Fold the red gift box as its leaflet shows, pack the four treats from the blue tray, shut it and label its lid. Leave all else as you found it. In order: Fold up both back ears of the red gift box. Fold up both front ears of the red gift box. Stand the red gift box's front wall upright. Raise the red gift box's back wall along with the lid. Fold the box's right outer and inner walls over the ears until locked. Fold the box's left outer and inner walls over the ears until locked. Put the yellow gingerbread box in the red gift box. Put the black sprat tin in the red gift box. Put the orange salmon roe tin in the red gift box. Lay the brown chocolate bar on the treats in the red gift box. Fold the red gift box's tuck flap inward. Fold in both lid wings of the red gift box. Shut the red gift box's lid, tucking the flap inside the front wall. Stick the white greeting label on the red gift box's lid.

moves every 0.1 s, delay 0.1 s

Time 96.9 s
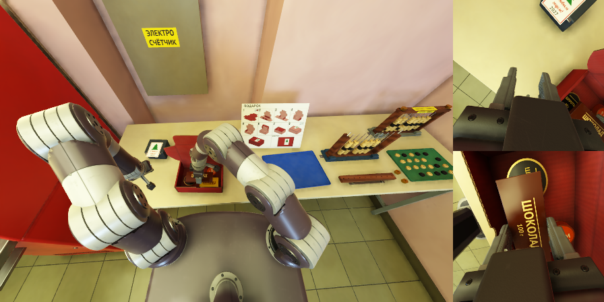C554 R464698346488599499499501600058e499584317 L401669340473588539582500557038e431552299 E500554

R500520499501500501513
R501510499
hold
hold
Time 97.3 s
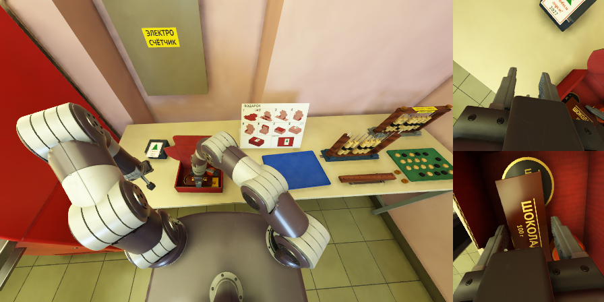C554 R462707346487599500499500600071e497592319 L401668340473588539582500557038e431552299 E500554

hold
hold
R501491499
R501481499
R500471499
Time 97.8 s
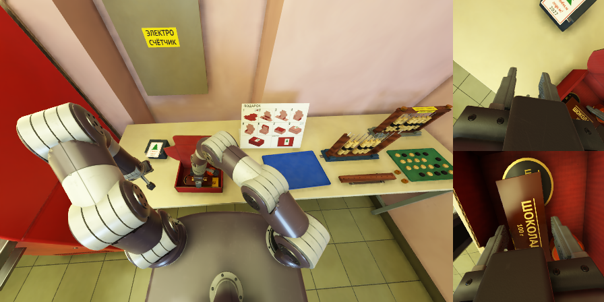C554 R462705346487599500499500600071e497591319 L401669340473588539582500557038e431552299 E500554

R502464498500502499474
R512458495499508493500
R524456493499516489500
R533461496505523497500
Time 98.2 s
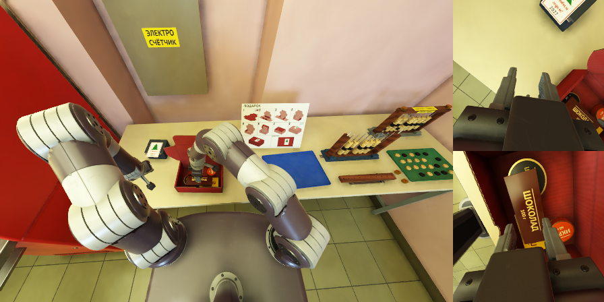C554 R465690345493600500507500600045e499579315 L401669340473588539582500557038e431552299 E500554

R539470500511526508500
R544477503515528516500
R545482505516529519500
R545483506516529521500
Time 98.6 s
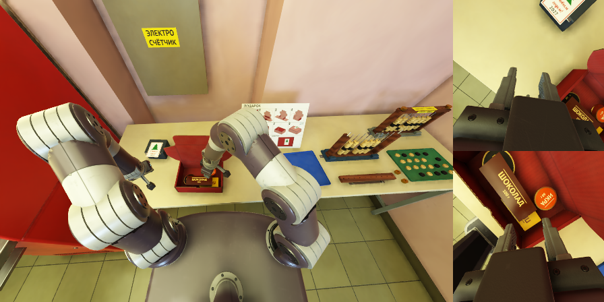C554 R481678346483596521544489589045e510562310 L401668340473588539582500557038e430552299 E500554

R546483508516529521500
R547483508517529521500
R547483508516527522500
R548482508516518522500
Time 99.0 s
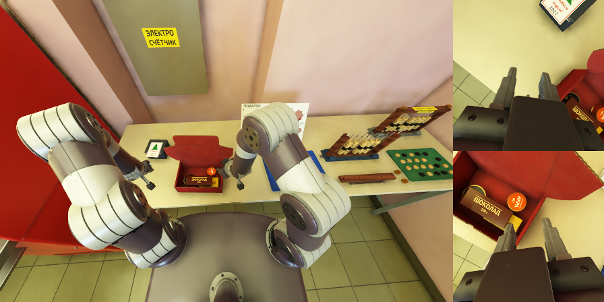C554 R499671349470580551579492560045e523557307 L401669340473588539582500557038e430552299 E500554

R545482508514506521500
R539482508512490520500
R536480510512478519500
R535478512513471519500
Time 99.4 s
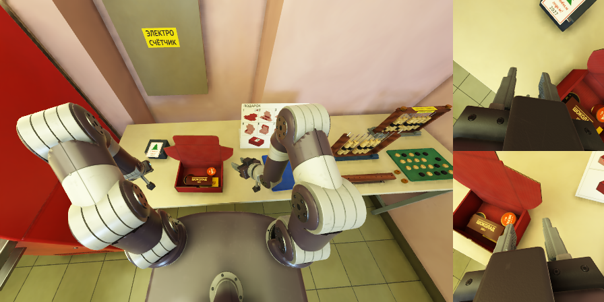C554 R516664353448557563580507559045e542561313 L401668340473588539582500557038e430552299 E500554

R535477514513468519500
R535477517514467518500
R533477520514467518500
R529478522513468517500
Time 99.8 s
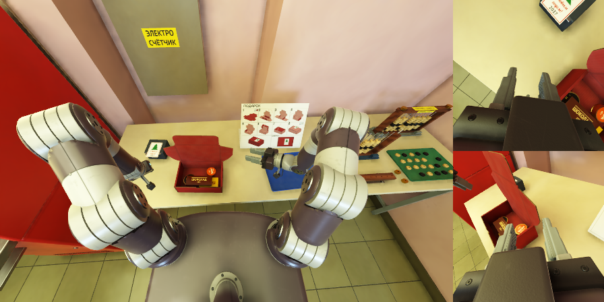C554 R529654359412528540544511589045e571569320 L401668340473588539582500557038e430552299 E500554

R526479523512470516500
R519484519509476513500
R513488514507483510500
R506493507505491506500
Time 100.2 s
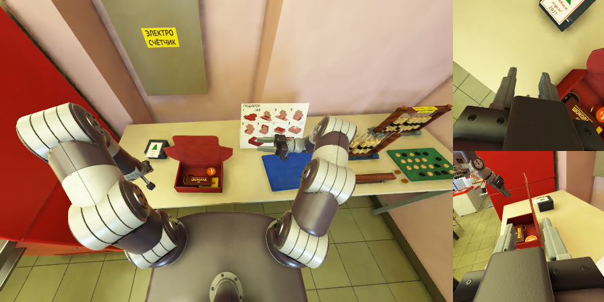C554 R538646367400504504504503600045e580585329 L401668340473588539582500557038e430552298 E500554

hold
R500500500
hold
hold
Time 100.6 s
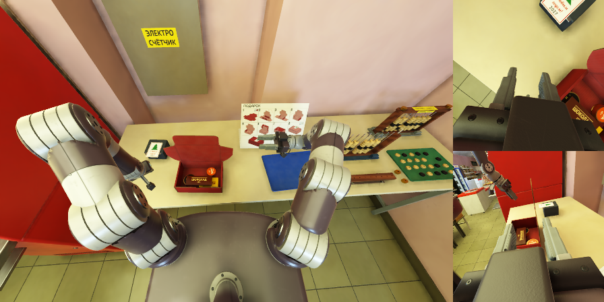C554 R539645369400500499499500600045e581590332 L401668340473588539582500557038e430552299 E500554

B497505500
B490515500
R498498498 B482528501
B474539501
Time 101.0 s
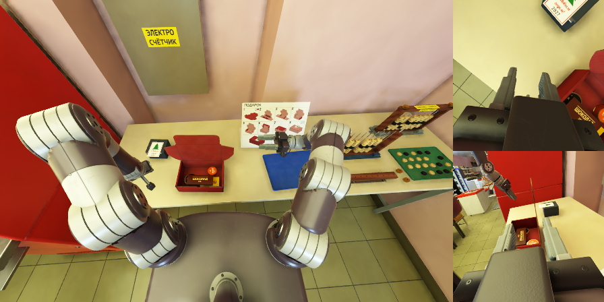C555 R539645368400500499499501600045e580590331 L400668339473588539582501557038e429552298 E500554

B469547501
B467550501
B468550501
B471545501
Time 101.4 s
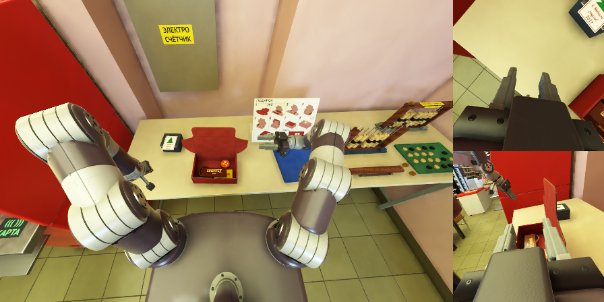C554 R540644369400500499499500600045e584589334 L401668340473588539582500557038e433552301 E500554

B476537501
B483526501
B491514501
hold
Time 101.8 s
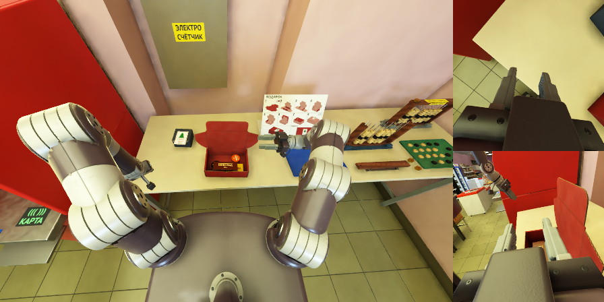C554 R540644370400500499499500600045e583590333 L402669341474588539582499557038e432552300 E500554

hold
hold
hold
hold
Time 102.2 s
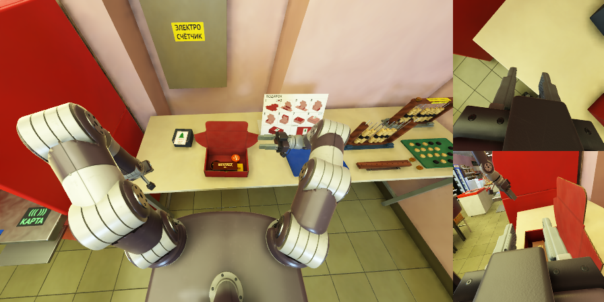C554 R539645369400500499499500600045e580590331 L400668340473588539582500557038e429552298 E500554

hold
hold
hold
hold
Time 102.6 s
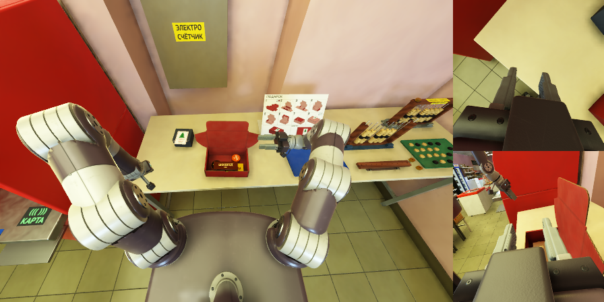C554 R540645369400500499499500600045e581590332 L401668340473588539582500557038e430552299 E500554

hold
R498499508 L511501504501503500462
R497498519 L524503509503506499500
R496498531 L538506516504509499500
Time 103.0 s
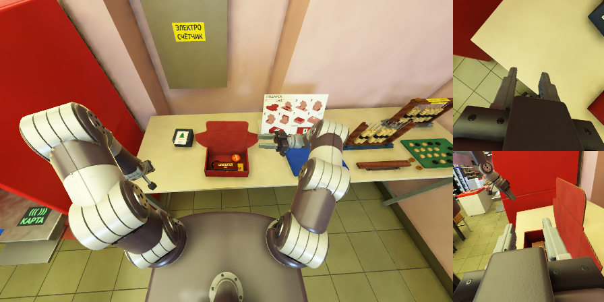C554 R539645372400500499499500600045e580590333 L404669342474588540584499555021e431552299 E500554

R496499539500501500500 L547507520505512498500
R495499542 L553508522505513498500
R495498540 L554508521506514498500
R496498531 L554507521506514498500
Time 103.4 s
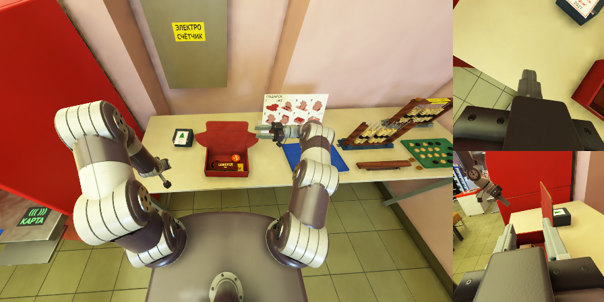C554 R537644388400501499499500600045e577599337 L423672350483585549591495541000e437555305 E500554

R497498520501502501500 L553507522506514498500
R498498510 L553508521506514497500
L554507521506514497500
L554507521506514497500
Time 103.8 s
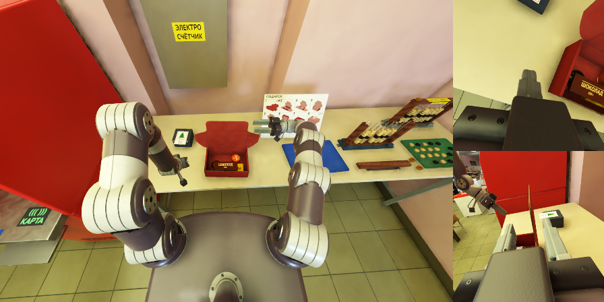C554 R536644396400500500500499600045e575609340 L445676359495581558597490522000e448560312 E500554

L553508521506513498500
L547515518505512498500
L540521515505511498500
L524523509503507498500
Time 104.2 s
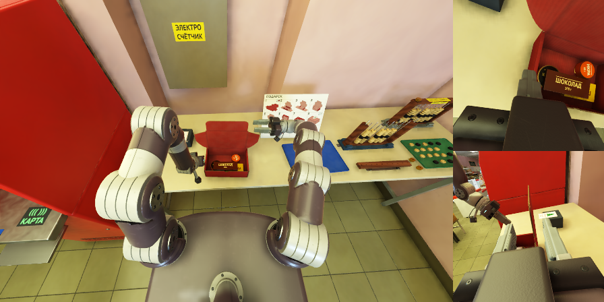C554 R536644396400500501501499600045e575608340 L465681368507577563599488504000e459567318 E500554

L509520503
L501511500
L500503499
hold
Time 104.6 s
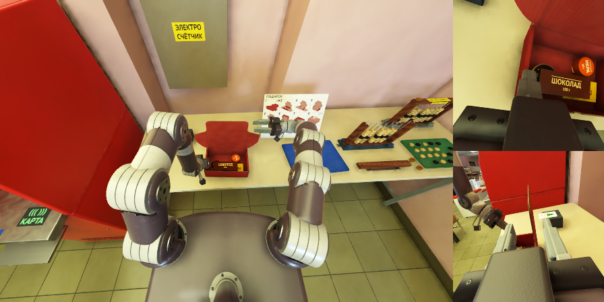C554 R536644395400500501501499600045e575608339 L469688369511576564599486500000e462575323 E500554

hold
R491500500498500499485 L499506499
R483501500496500499500 L498512499500501500500
R477501500 L497513499
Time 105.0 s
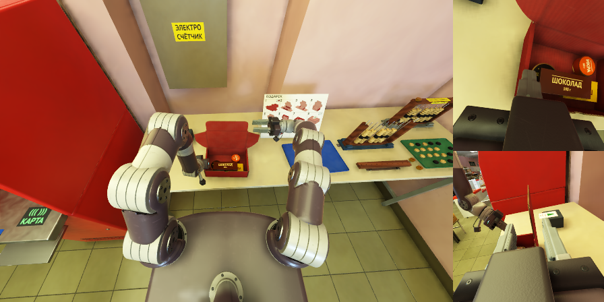C554 R534644396400500501501501600030e574608340 L469690369511576564599486500000e462576324 E500554

R476500499498500500500 L498510499
R479500499 L499506498
R484500500499500500470
R490500501
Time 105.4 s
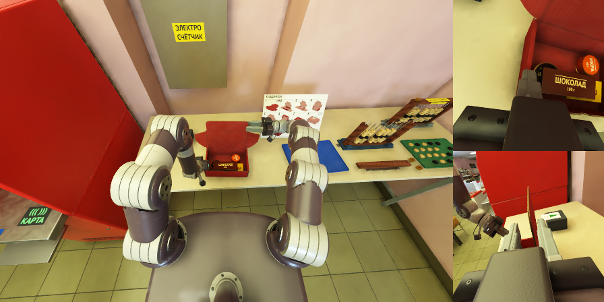C554 R525645396400500501501504600016e570606342 L469692370511575565599486499000e462580326 E500554

hold
hold
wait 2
R496500498502500500500
R496500494508499500500
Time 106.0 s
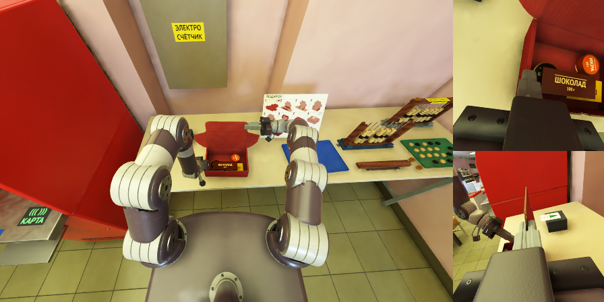C554 R524645397400500501501504600002e568605342 L469692370511575565599486499000e461580326 E500554

R496500489515499500500
R497501484523500500500
R497502480530500500500
R497504478534500499500
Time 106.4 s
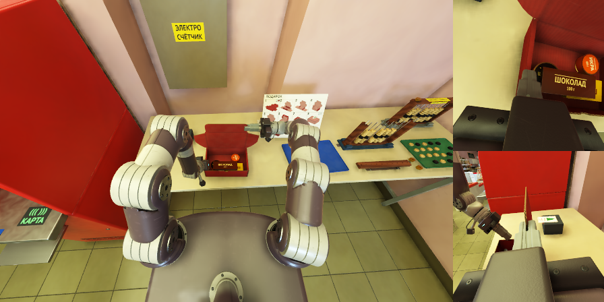C554 R524645393400500500500484599002e568602341 L469692370511575565599486499000e461580326 E500554

R497506478536500499500
R498508479536500499500
R498510480537500499500
R497511482537500499500
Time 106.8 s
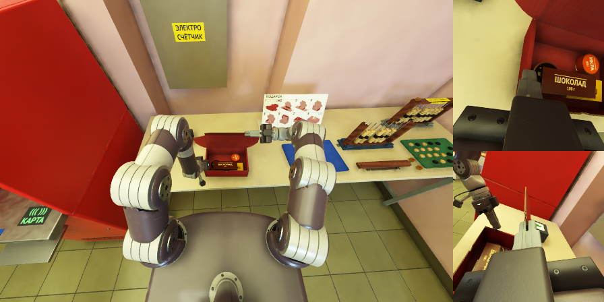C554 R524647384400500500500440580002e569598339 L469692370511575565599486499000e461580326 E500554

R497513483537500499500
R497514484537500499500
R498515485537500499500
R497515487536500499500
